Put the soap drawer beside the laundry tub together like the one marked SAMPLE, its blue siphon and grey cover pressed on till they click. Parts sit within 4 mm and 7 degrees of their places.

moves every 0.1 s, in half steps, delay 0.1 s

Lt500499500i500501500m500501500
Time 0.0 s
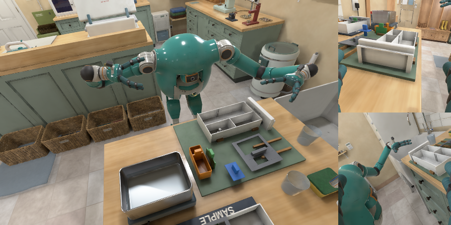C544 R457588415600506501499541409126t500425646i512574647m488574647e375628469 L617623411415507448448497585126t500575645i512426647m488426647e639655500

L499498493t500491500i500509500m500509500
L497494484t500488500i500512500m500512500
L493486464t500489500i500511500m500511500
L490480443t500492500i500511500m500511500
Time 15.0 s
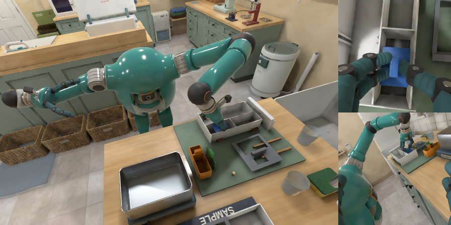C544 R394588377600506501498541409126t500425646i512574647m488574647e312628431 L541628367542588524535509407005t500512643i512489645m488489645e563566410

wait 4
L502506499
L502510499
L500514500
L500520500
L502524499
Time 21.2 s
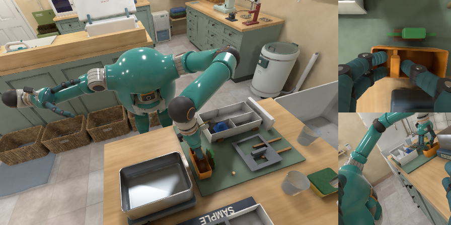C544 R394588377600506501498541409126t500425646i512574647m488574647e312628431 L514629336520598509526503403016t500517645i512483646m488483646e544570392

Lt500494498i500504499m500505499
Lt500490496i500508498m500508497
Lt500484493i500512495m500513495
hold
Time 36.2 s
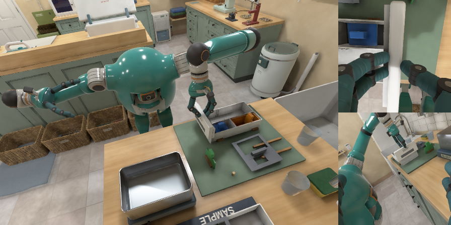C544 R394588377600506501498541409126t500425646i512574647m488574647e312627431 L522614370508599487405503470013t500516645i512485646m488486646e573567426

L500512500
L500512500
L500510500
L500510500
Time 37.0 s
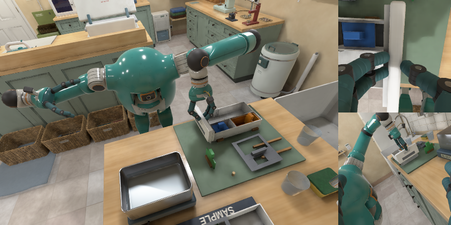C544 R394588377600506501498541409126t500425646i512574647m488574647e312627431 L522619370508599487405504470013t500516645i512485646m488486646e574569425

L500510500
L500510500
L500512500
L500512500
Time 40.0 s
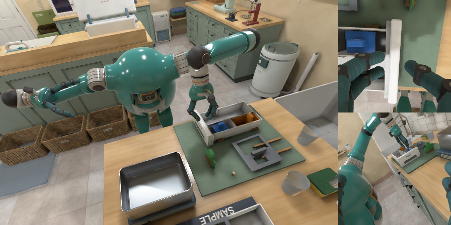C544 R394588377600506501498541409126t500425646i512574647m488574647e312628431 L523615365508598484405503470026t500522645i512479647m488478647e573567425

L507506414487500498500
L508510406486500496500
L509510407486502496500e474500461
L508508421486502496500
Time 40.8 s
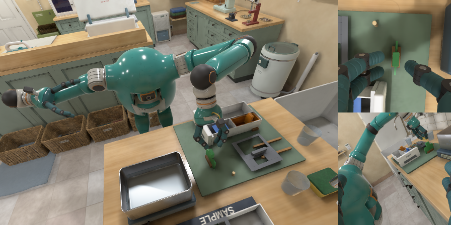C544 R394588377600506501498541409126t500425646i512574647m488574647e312628431 L526617335512595471405503470026t500522645i512479647m488478647e565569410

hold
hold
L499508498
L500520497
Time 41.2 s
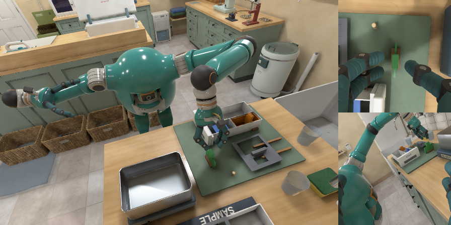C544 R394588377600506501498541409126t500425646i512574647m488574647e312628431 L526617334512595470405503470026t500522645i512479647m488478647e565569410

L502538499
L500546500t500496500i500504500m500505500
L500540500i500505500m500506500
L500526500t500495500i500505500
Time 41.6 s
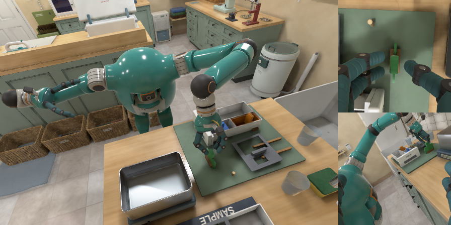C544 R394588377600506501498541409126t500425646i512574647m488574647e312628431 L526625334513595470405503470023t500520645i512480647m488480647e565572409

L498514501t500498499i500502499m500502499
L500504500t500492497i500506498m500507498
Lt500498499i500502499m500503499
Lt500494499i500505499m500505499
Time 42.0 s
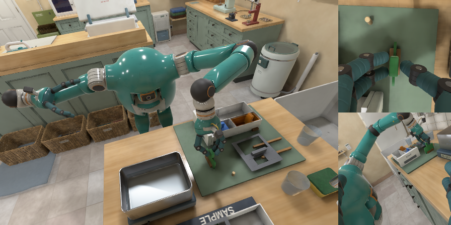C544 R394588377600506501498541409126t500425646i512574647m488574647e312628431 L526628334513594470405503470011t500514644i512486645m488486646e566573409

Lt500504502i500502501m500498501
hold
Lt500497499i500502500m500503499
Lt500487495i500508497m500510497
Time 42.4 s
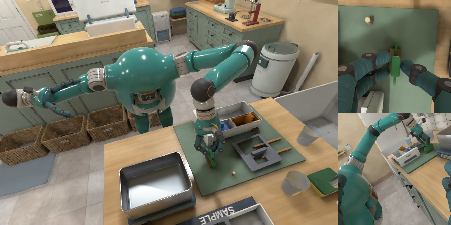C544 R394588377600506501498541409126t500425646i512574647m488574647e312628431 L526628334512595470405503470013t500517645i512487646m488486646e566573409

Lt500481491i500512494m500515494
Lt500484493
Li500512495m500513495
hold
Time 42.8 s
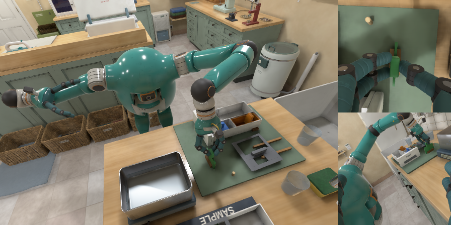C544 R394588377600506501498541409126t500425646i512574647m488574647e312628431 L526628334513595470405503470006t500512644i512489645m488489646e566573409

hold
L500492500
L500480500
L500460500
L500442503
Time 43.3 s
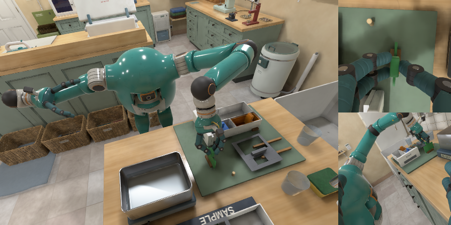C544 R394588377600506501498541409126t500425646i512574647m488574647e312628431 L526626334513594470405503470006t500512644i512489645m488489646e566572409

L504432510e495474512
L509428519e499472520
L515438532e511480531
L519450547e519484540
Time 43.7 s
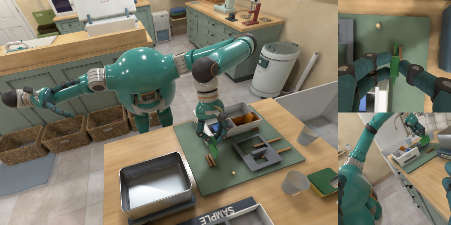C544 R394588377600506501498541409126t500425646i512574647m488574647e312628431 L527610337512594470405502470006t500512644i512489645m488489646e565567412

L525468563
L530482574
L535492586
L538500592
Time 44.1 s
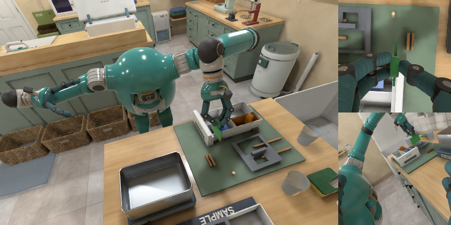C544 R394588377600506501498541409126t500425646i512574647m488574647e312628431 L533604351512594469405503470006t500512644i512489645m488489646e571566423

L539502593
L539502593
L536502590
L534506585502498499500
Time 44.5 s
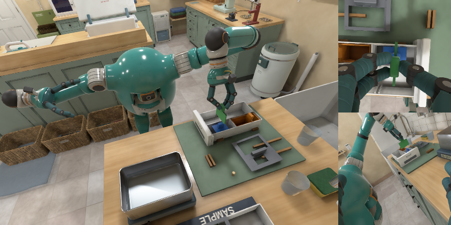C544 R394588377600506501498541409126t500425646i512574647m488574647e312628431 L541604372512594469405502470006t500512644i512489645m488489646e580571440

L528522566
L519536547
L510536523
L504526507
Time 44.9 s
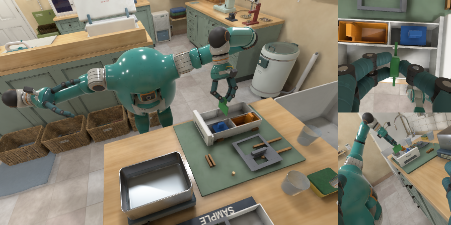C544 R394588377600506501498541409126t500425646i512574647m488574647e312628431 L547610385513594469405503469006t500512644i512489645m488489646e585578455

L501514502
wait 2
Lm500514494
hold
L499502498501500502500
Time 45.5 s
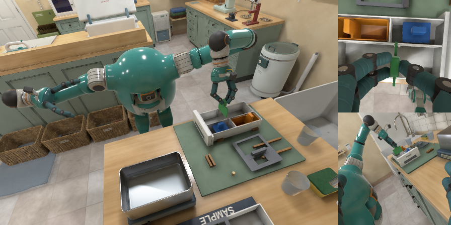C544 R394588377600506501498541409126t500425646i512574647m488574647e312628431 L547612385513594470405503469006t500512644i512489645m488489646e585579457

L497506500
L497510500503500500500
L499510498
L500510500
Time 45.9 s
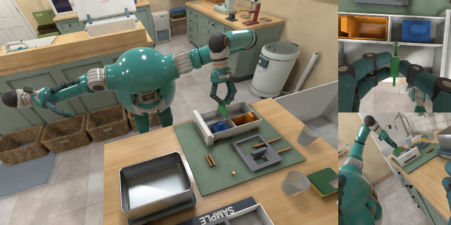C544 R394588377600506501498541409126t500425646i512574647m488574647e312628431 L546614385513595471405503469006t500512644i512489645m488489646e585579456

L500512500
L500512500
L500512500
L500510500
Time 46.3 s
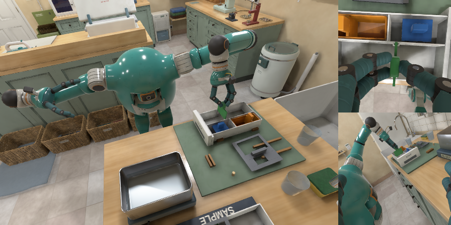C544 R394588377600506501498541409126t500425646i512574647m488574647e312628431 L546616385513595471405503469006t500512644i512489645m488489646e585580457

L500510500
L500512500
L500512500
L500512500
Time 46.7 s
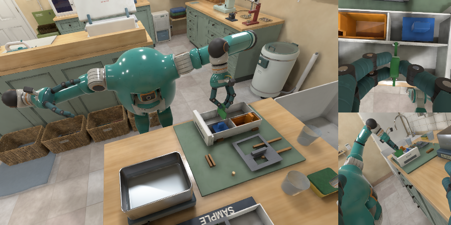C544 R394588377600506501498541409126t500425646i512574647m488574647e312628431 L546619385513595471405503469006t500512644i512489645m488489646e585580457

L500512500
L500510500
L500510500498502501500
L500512500
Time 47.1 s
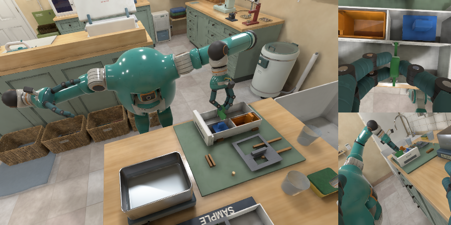C544 R394588377600506501498541409126t500425646i512574647m488574647e312628431 L546621385513595471405503469006t500512644i512489645m488489646e585580458

L500512500500500500500
L500512500
L500510500
L500510500
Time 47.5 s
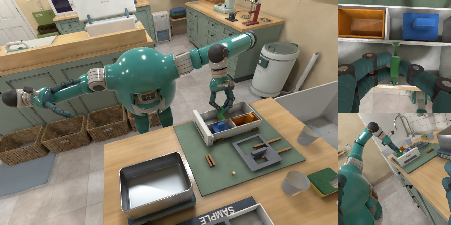C544 R394588377600506501498541409126t500425646i512574647m488574647e312628431 L547624385512595471405503470006t500512644i512489645m488489646e586581458

L500512500
L500512500
L498510501
L498508501
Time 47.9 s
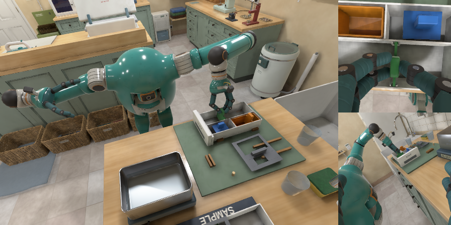C544 R394588377600506501498541409126t500425646i512574647m488574647e312628431 L547626385513595471405503470006t500512644i512489645m488489646e586581459

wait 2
Lt500487494i500510496m500513494
Lt500494498i500505499m500506498
Lt500501500i500499500m500499500
Lt500502500i500498500m500498500
Lt500503500i500497500m500497500
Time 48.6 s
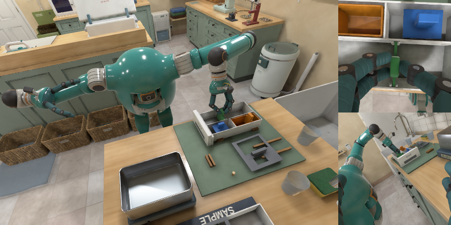C544 R394588377600506501498541409126t500425646i512574647m488574647e312628431 L546627385513595471405503470008t500513644i512488646m488488646e586582459

hold
Lt500502500i500498500m500498500
Li500498500m500497500
Lt500502500i500497500m500497500
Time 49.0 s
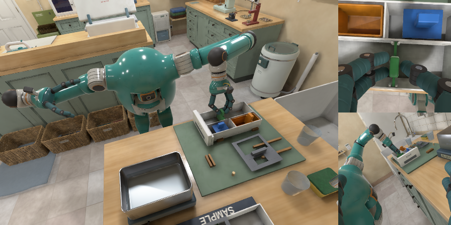C544 R394588377600506501498541409126t500425646i512574647m488574647e312628431 L546627385512595471405503470014t500516644i512485646m488485646e586582459

L500492500t500502501
L500482500t500502501
L502468499t500502501i500499501m500499501
L502456496500496500500t500503500i500498500m500497500
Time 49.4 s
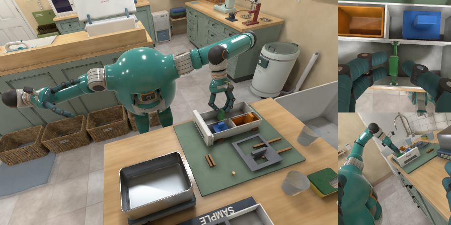C544 R394588377600506501498541409126t500425646i512574647m488574647e312628431 L546624385512595471405503470019t500519645i512482646m488482646e586581459

L506454489501488502500t500504500i500496500m500496500
L511464480503478503500i500497500m500497500
L516480473504470505500
L519494467504466505500
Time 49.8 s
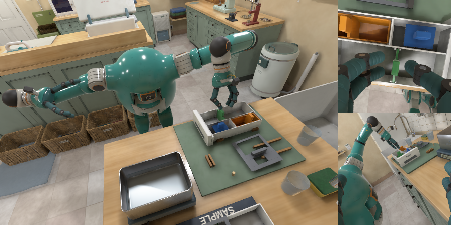C544 R394588377600506501498541409126t500425646i512574647m488574647e312628431 L548616382514595474409502459026t500522645i512479646m488479646e585579455

L521504466504464505500e492484467
L521508466503464503500
L519508464501464502500
L521510466503464500500
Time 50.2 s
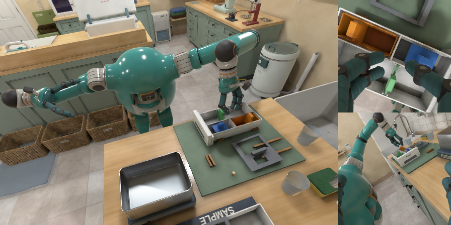C544 R394588377600506501498541409126t500425646i512574647m488574647e312627431 L553617375517597481423501436026t500523645i512479646m488479646e584576447

L521508463503464500500
L519510464501464502500
L521510466501464502500
L521508466502464499500
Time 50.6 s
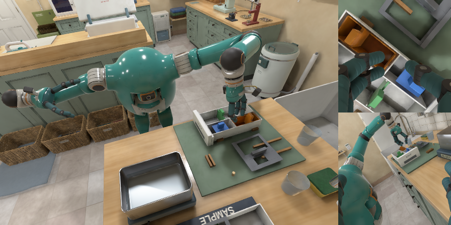C544 R394588377600506501498541409126t500425646i512574647m488574647e312627432 L557619367521597488443502418026t500523645i512479646m488479646e582575439

L519508464500466497500e484490463
L519510464500466497500e483488465
L521508466500464497500
R500500500 L521508466500464497500
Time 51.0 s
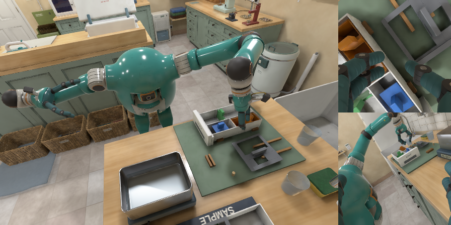C544 R394588377600506501498541409126t500425646i512574647m488574647e312628431 L561621361524597495463504407026t500523645i512479646m488479646e578573431

L519508464499464496500
L519508464499464496500
L521510466499466496500
L521510466499466493500
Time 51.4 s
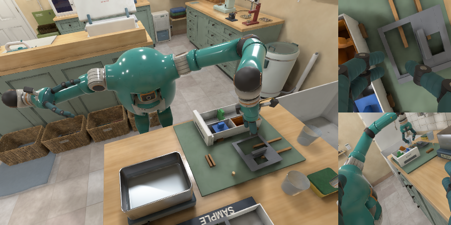C544 R394588377600506501498541409126t500425646i512574647m488574647e312628431 L566623353527596503494505400026t500523645i512479646m488479646e574573422

L521508466499464493500
L519508464498464491500
L521510466498470491500
L519508467498474494500
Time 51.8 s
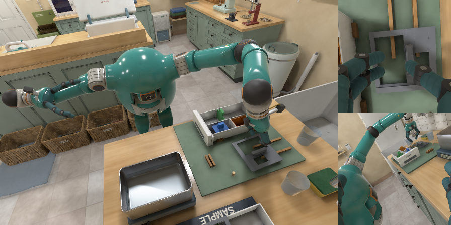C544 R394588377600506501498541409126t500425646i512574647m488574647e312628431 L570624346530595510518505402026t500523645i512479646m488479646e569574413

L516506473499482496500
L513506478500492497500
L508504488499498498500
L503502495
